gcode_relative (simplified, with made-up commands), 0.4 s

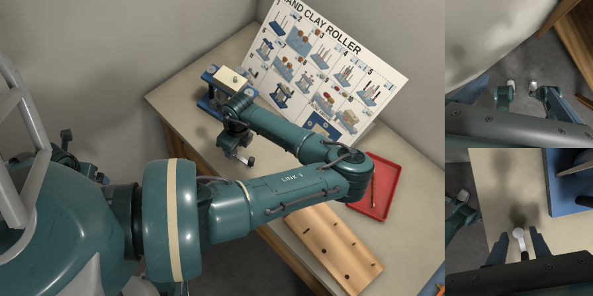R 355 -353 35, 0 0 -100, 75 -66 0, 40. L 295 62 21, 17 -3 -99, -21 -98 -1, 110. Base. Camera -110 -255 981, 44 -6 -89, -8 -100 3

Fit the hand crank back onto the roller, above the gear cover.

T1 G91 G1 X0.1 Y0.1 Z-15.3
